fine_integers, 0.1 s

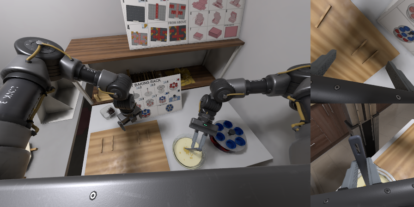R 247 -196 1007, -77 36 -52, 43 90 0, 20. L 420 120 933, 0 0 -100, 65 -76 0, 110. Base. Head -3 53. Camera 124 -3 1509, 60 -3 -80, -4 -100 0
24662,-19567,100711,-4687,-20751,-2582,1998,41998,12034,93292,29483,10830,43,11000,0,0,0,-438,9267

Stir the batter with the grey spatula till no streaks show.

25377,-19606,98801,-4701,-20789,-2575,1,42001,12026,93286,29484,10832,38,11000,11,0,0,-434,9264
